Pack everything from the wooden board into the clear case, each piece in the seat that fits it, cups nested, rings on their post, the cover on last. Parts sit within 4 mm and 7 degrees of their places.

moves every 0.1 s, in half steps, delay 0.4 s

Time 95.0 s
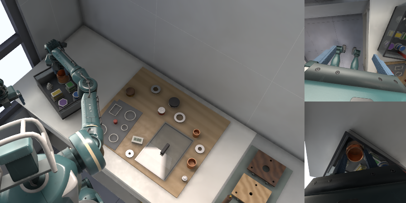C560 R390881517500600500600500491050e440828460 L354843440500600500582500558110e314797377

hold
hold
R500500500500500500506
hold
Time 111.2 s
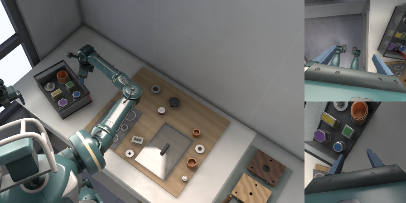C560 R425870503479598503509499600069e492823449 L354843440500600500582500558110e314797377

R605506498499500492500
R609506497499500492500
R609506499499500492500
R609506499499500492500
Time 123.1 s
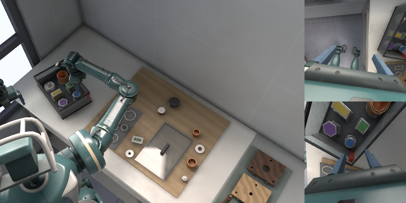C560 R423870489499600501503499600058e486823453 L354843440500600500582500558110e314796377

R602508465
R599508462498502501500
R603508461e558486415
R601506462e547490414
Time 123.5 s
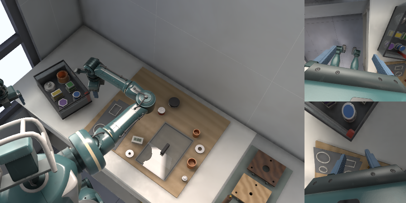C560 R445871482500600501504499600058e505821439 L354843440500600500582500558110e314796377

R599506460500502500500e539490415
R600508460499502498500
R602508459
R602508457499502498500
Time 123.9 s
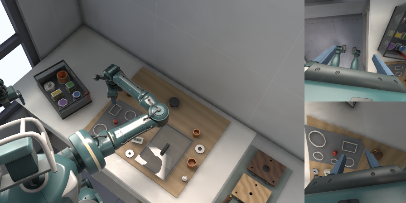C560 R465873475500600501505499600058e519817421 L354843440500600500582500558110e314796377

R599506456
R599506456500502500500e509494421
R599506454e505498427
R597508455e501498434
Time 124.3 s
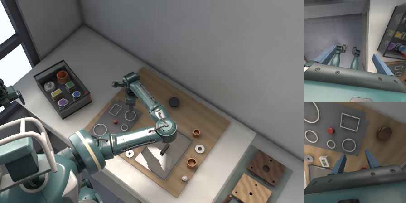C560 R487875467500600500506500600058e527814402 L354843440500600500582500558110e314796377

R597508455500502500500e499500439
R598508452
R597506450499502498500
R597506450
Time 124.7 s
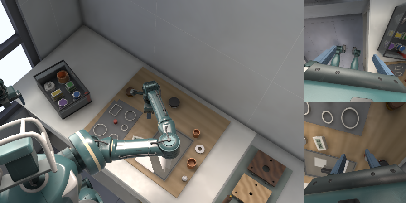C560 R511876457500600500507500600058e529813385 L354843440500600500582500558110e314796377

R597506448
R593506450500502500500
R595506449
R592508452
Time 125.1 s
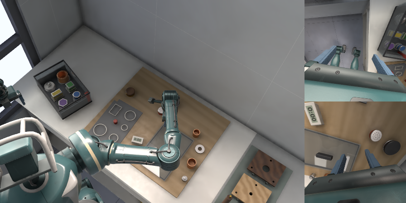C560 R533878447500600500508500600058e528812373 L354843440500600500582500558110e314796377

R586506454499502498500
R566504465
R543502477
R520502491
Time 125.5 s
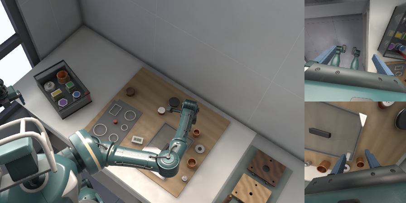C560 R554880436499600500509500600058e527813366 L354843440500600500582500558110e314796377

hold
hold
R500500500
B501501499
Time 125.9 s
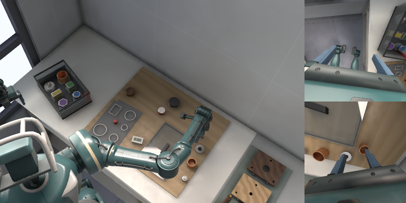C560 R567881429499600499510501599058e527814366 L354843440500600500582500558110e314796377

B506505490
B515512473
B524519456
B531524446
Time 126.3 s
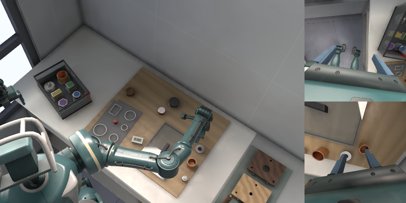C560 R567881430500600499510501600058e527814366 L354843440500600500582500558110e314796377

B534526442
B532525445
B524520457
B514511475
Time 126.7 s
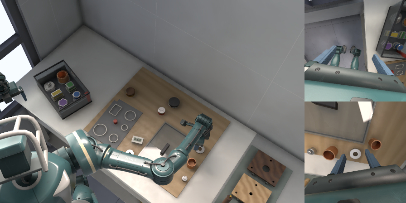C560 R565881417500600499519501598058e522814359 L355843448500600500587500550110e310796386

hold
hold
hold
hold
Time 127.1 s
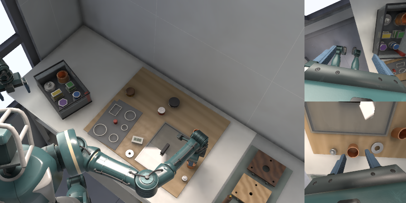C560 R560881400500600499533501594058e507814347 L356843460500600500593500537110e303796407

hold
hold
R501500497
R501500496
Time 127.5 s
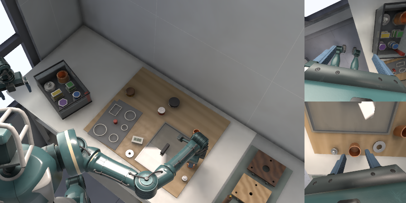C560 R560881398500600499534501594058e506814346 L357843461500600500593500536110e303796409

hold
hold
hold
hold
hold
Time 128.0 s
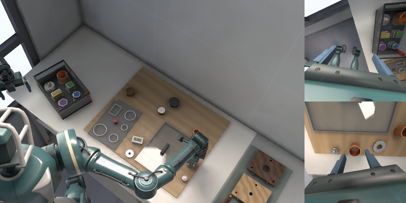C560 R560881398500600499534501594058e506814346 L357843461500600500593500536110e303796409

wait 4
R500508500
R501514502
R501518502
R500520500
R500518500502500499500
R500514500
R499508498
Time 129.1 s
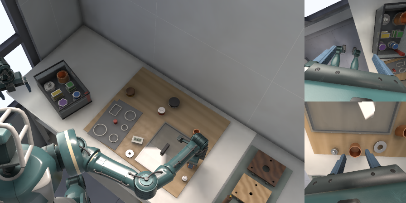C560 R560882398500600500534501594058e506815346 L357843461500600500593500536110e303796409

hold
hold
R500500500500500500481
hold
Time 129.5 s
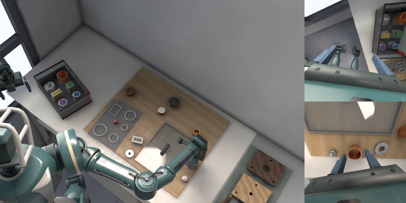C560 R560886398500600500534500594058e506817346 L357843461500600500593500536110e303796409

hold
hold
hold
hold
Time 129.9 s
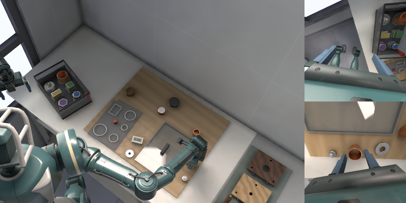C560 R560887398500600500534500594049e506817346 L357843461500600500593500536110e303796409

R499482503
R496464506
R480446517
R463436534
R444450553
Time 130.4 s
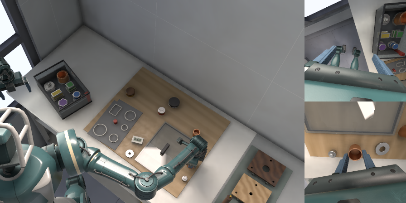C560 R560886398500600500534500594041e506817346 L357843461500600500593500536110e303796409

R429470566
R421484573
R422490570500498500500
R421492573
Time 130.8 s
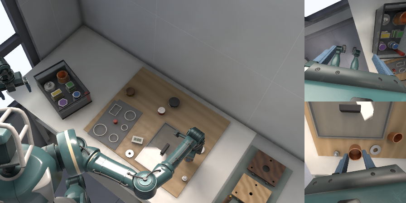C560 R554875403500600500534500594041e505812345 L357843461500600500593500536110e303796409

R423492572
R421492573501498502500e517504539
R422492570
R421492571
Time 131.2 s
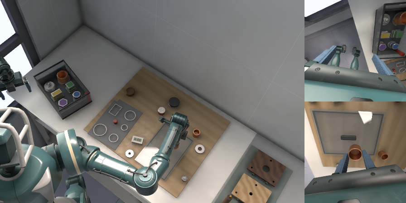C560 R537871418501600500533500594041e506808348 L357843461500600500593500536110e303796409

R418492570
R417492568500498500500
R419492567e515510569
R419492565501498502500e512516574
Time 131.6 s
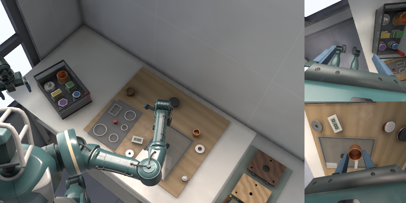C560 R520869433501600500533500595041e510808356 L357843461500600500593500536110e303796409

R417492566e509518582
R416492564
R414492563
R414492563500498500500
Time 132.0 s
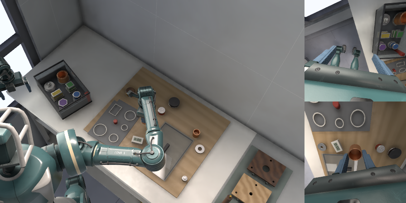C560 R502867448501600500532500595041e513808370 L357843461500600500593500536110e303796409

R415492562
R415492560
R412492559
R410492560500498500500
